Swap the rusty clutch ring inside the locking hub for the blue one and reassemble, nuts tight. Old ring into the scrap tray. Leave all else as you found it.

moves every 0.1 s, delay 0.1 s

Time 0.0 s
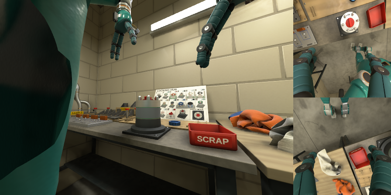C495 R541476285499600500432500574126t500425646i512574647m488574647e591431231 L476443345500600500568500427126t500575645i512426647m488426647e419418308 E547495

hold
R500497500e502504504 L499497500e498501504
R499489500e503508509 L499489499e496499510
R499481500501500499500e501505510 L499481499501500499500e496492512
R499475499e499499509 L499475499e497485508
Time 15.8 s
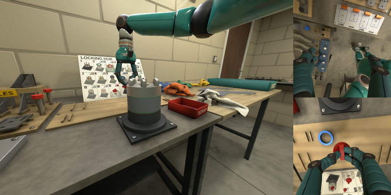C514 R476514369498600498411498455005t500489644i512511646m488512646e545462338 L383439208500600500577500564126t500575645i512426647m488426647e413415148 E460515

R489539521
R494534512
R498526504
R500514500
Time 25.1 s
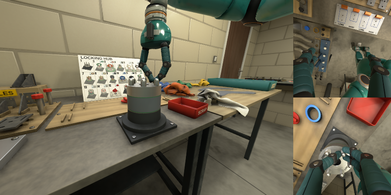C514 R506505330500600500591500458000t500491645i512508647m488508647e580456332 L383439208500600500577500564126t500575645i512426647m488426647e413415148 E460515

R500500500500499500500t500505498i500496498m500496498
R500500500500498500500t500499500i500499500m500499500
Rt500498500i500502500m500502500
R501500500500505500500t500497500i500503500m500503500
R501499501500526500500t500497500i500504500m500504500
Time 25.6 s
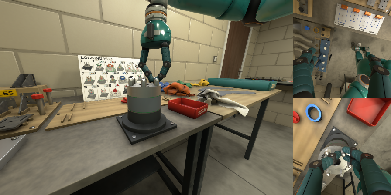C514 R506505330500600500592500460003t500489646i512509647m488509647e580456332 L383439208500600500577500564126t500575645i512426647m488426647e413415148 E460515

R501498501500547500500t500494500i500508500m500508500e502493498
R501498501500555500500t500496500m500507500
R501499500500557500500t500497500i500504500m500505500
R501501500500558500500m500501500
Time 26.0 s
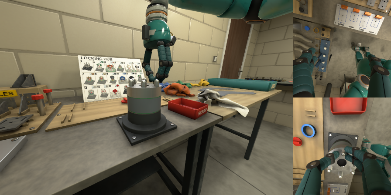C514 R506505330500600500554500416015t500484645i512515647m488516647e580454331 L383439208500600500577500564126t500575645i512426647m488426647e413415148 E460515

R501500500500558500500t500499500
R501500500500558500500
R501500499500557500500
R501500499500557500500e501495499
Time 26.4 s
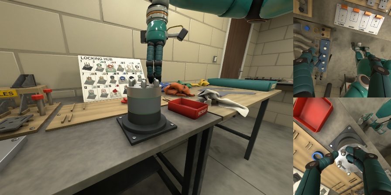C514 R507505330500600500470500405017t500483645i512517647m488517647e581454331 L383440208500600500577500564126t500575645i512426647m488426647e413415148 E460515

R501500499500558500500
R500499499500558500500
R500500499500557500500
R500500500500557501500
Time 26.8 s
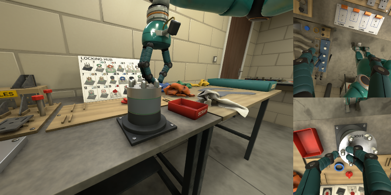C514 R507505330500600500408500462017t500482646i512517647m488517647e581453330 L383440208500600500577500564126t500575645i512426647m488426647e413415148 E460515

R500500499500558501500e501495498 Le500501500
R500500499500558500500
R499500499500558500500
R499500499500558500500
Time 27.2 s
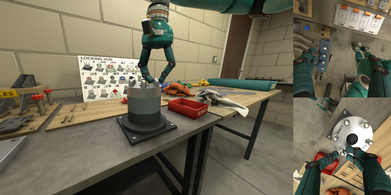C514 R507505329500600500411500546017t500482646i512517647m488517647e581451330 L383440208500600500577500564126t500575645i512426647m488426647e413415148 E460515

R500500500500557500500
R499500500500557501500
R499500500500558501500e501496498
R499500500500558500500
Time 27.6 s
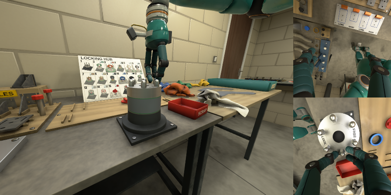C514 R507505329500600500478500598017t500482645i512517647m488517647e581451330 L383440208500600500577500564126t500575645i512426647m488426647e413415148 E460515

R499500499500558500500
R499501500500557500500
R499502500500553500500t500504500i500495500m500495500
R499502500500534500500t500505500m500494500
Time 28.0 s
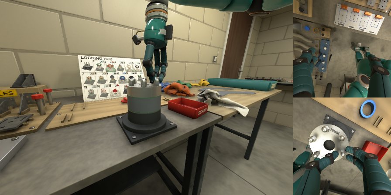C514 R506505329500600500561500580017t500482646i512517647m488517647e580450330 L383439208500600500577500564126t500575645i512426647m488426647e413415148 E460515

Rt500505500i500494500
Rt500505500i500494500m500494500
Rt500505500i500494500m500494500
Rt500505500i500494500m500494500
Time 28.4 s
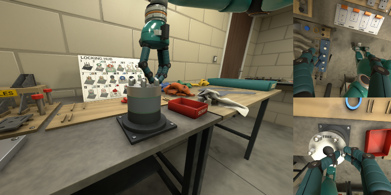C514 R506505329500600500581500558006t500488646i512511647m488512647e580450330 L383439208500600500577500564126t500575645i512426647m488426647e413415148 E460515

Rt500501499i500498499m500497499
Rt500505497i500496497m500495497
Rt500509495i500493496m500493496
Rt500511495i500492496m500491496
R500499500500496500500i500493497
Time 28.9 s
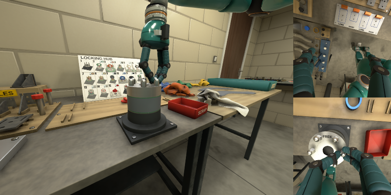C514 R506505329500600500581500558002t500489645i512508646m488509647e580450330 L383439208500600500577500564126t500575645i512426647m488426647e413415148 E460515

R500499500500476500500e501497499
R501499500500455500500
R501499500500445500500m500493497
R501499500500442500500
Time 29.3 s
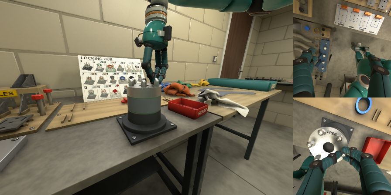C514 R506506329500600500556500583001t500490645i512507646m488508647e580450330 L383439208500600500577500564126t500575645i512426647m488426647e413415148 E460515

R502499500500442500500
R502499501500443500500
R501499501500442500500e502500499
R501500502500442500500
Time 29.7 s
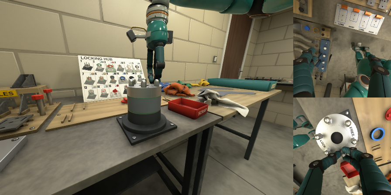C514 R507506329500600500473500596001t500490645i512507646m488508647e581451330 L383440208500600500577500564126t500575645i512426647m488426647e413415148 E460515

R501499502500443500500
R501499502500443500500
R500500502500442500500e500501500
R500499502500442500500
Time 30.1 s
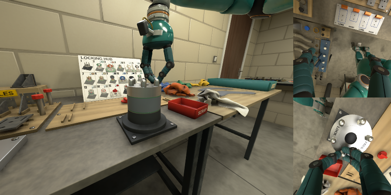C514 R507505329500600500409500541001t500490645i512507646m488508647e582452330 L383439208500600500577500564126t500575645i512426647m488426647e413415148 E460515

R500499503500442500500
R499499503500443500500
R499499502501443500500e498500500
R498499502501442500500
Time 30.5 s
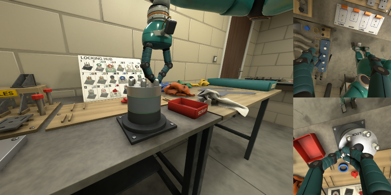C514 R507505330500600500410500456001t500490645i512508646m488508646e581453330 L383439208500600500577500564126t500575645i512426647m488426647e413415148 E460515

R498499502500442500500
R498499501500443500500
R498499501500443500500
R498500500500442500500e499499501
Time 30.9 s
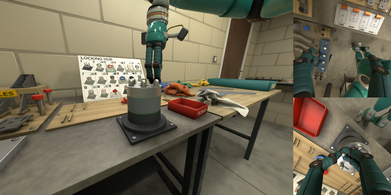C514 R507505330500600500475500403001t500490645i512508646m488508647e581454331 L383439208500600500577500564126t500575645i512426647m488426647e413415148 E460515

R498499500501442500500
R498499500501442500500
R498499499500442500500
R499499499500447500500
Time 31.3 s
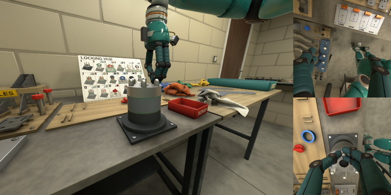C514 R506505330500600500559500419000t500491645i512508646m488508647e580454331 L383439208500600500577500564126t500575645i512426647m488426647e413415148 E460515

R500500499500467500500
R500500500500488500500
hold
hold
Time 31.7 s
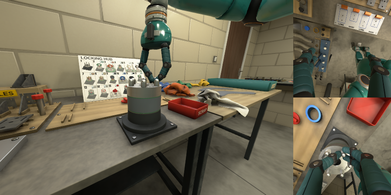C514 R506505330500600500591500459000t500491645i512508646m488508647e580456332 L383439208500600500577500564126t500575645i512426647m488426647e413415148 E460515

R500499500500499500500t500507497i500494498m500494498
Rt500502499i500498499m500498499
Rt500499500i500501500m500501500
R501500500500505500500t500498500i500502500m500502500
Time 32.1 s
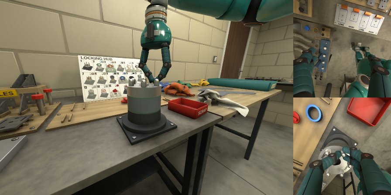C514 R506505330500600500592500460002t500490645i512508647m488509647e580456332 L383439208500600500577500564126t500575645i512426647m488426647e413415148 E460515

R501499500500526500500t500497500i500503500m500503500
R501498501500546500500t500496500i500504500m500504500e501496499
R501499501500555500500t500494500i500507500m500507500
R501499500500557500500i500508500m500507499
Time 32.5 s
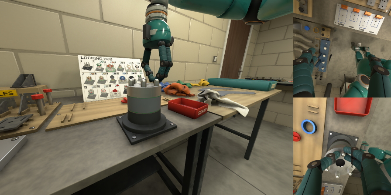C514 R506504330500600500563500422009t500486645i512512647m488513647e580455331 L383439208500600500577500564126t500575645i512426647m488426647e413415148 E460515

R501500500500558500500t500497500i500505500m500504500e501495499
R501500500500558500500i500502500m500501500
R501500500500558500500i500499500
R501500500500558500500i500499500m500499500
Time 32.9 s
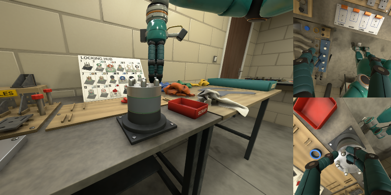C514 R507504330500600500481500402018t500482645i512518647m488518647e581453331 L383439208500600500577500564126t500575645i512426647m488426647e413415148 E460515

R501500499500557500500
R501500499500557500500e501496499
R500500499500558500500
R500500499500558501500
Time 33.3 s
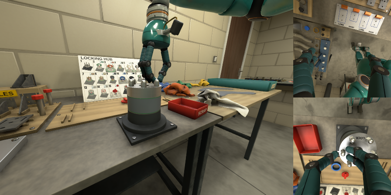C514 R507505330500600500412501452017t500482645i512517647m488517647e581453330 L383440208500600500577500564126t500575645i512426647m488426647e413415148 E460515

R500501499500557501500
R500500500500557500500
R500500500500558500500e500495499 Le500501500
R500500499500558500500
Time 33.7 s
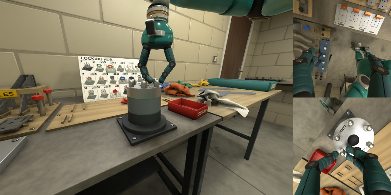C514 R507505329500600500407500536017t500482645i512517647m488517647e581453330 L383440208500600500577500564126t500575645i512426647m488426647e413415148 E460515

R499499499500558500500
R499499499500558501500
R499500499500558501500
R499500500500557500500
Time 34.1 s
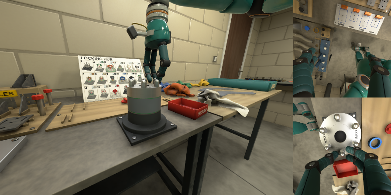C514 R507505329500600500468500595017t500482645i512517647m488517647e581451330 L383440208500600500577500564126t500575645i512426647m488426647e413415148 E460515

R499500500500557500500e499496499
R499501500500558500500
R499501500500558500500
R499501500500553500500t500504500i500496500m500496500
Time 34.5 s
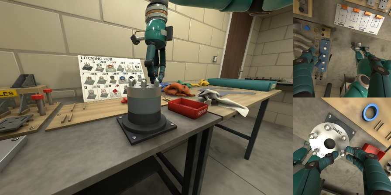C514 R506505329500600500552500585017t500482645i512517647m488517647e580450330 L383439208500600500577500564126t500575645i512426647m488426647e413415148 E460515

R499501500500533500500t500505500i500495500m500495500
R500501500500512500500i500495500m500495500
Rt500505500i500495500m500495500
R500500500t500505500i500495500m500495500
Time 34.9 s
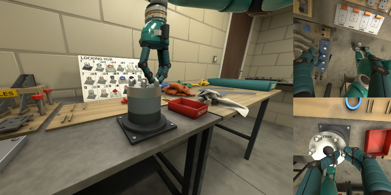C514 R506505329500600500582500558008t500487645i512512647m488513647e580450330 L383439208500600500577500564126t500575645i512426647m488426647e413415148 E460515

Rt500505500i500495500m500494500
Rt500499500i500495500m500494500
Rt500502499i500499499m500498499
Rt500506497i500497498m500495497
Rt500511496i500495497m500493496
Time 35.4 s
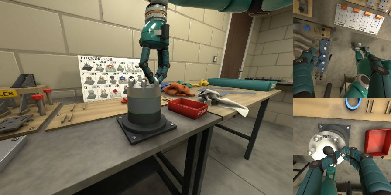C514 R506505329500600500581500558004t500488646i512508647m488509648e580450330 L383439208500600500577500564126t500575645i512426647m488426647e413415148 E460515

R500500500500496500500t500512495i500493497m500492496
R500500500500476500500
R501500500500454500500
R502499500500444500500m500492497e501500499
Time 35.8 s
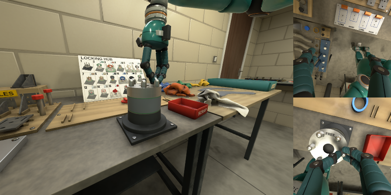C514 R506505329500600500564500577001t500490645i512508646m488509647e580450330 L383439208500600500577500564126t500575645i512426647m488426647e413415148 E460515

R502499500500443500500
R502499501500443500500
R502500501500443500500
R501500501500442500500e501499499
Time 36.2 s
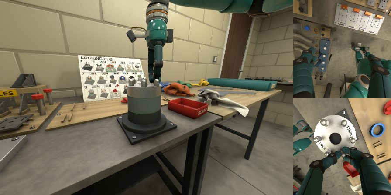C514 R507505329500600500483500599001t500490645i512508646m488508647e581451330 L383439208500600500577500564126t500575645i512426647m488426647e413415148 E460515

R501500502500442500500
R501500502500442500500
R501499502500443500500
R500500503500443500500
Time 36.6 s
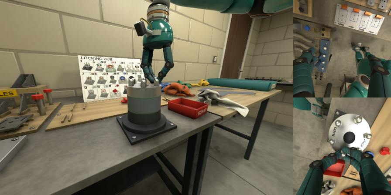C514 R507505329500600500414500550001t500490645i512508646m488508647e581451330 L383439208500600500577500564126t500575645i512426647m488426647e413415148 E460515

R500500503500442500500e500499499
R499499503500442500500
R499499502500443500500
R499500502500443500500
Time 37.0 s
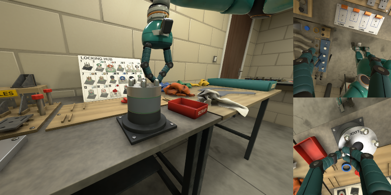C514 R507505330500600500406500466001t500490645i512508646m488508647e582451330 L383439208500600500577500564126t500575645i512426647m488426647e413415148 E460515

R498500502500442500500
R498499501500442500500
R498500501501442500500
R498500501501442500500e498500501
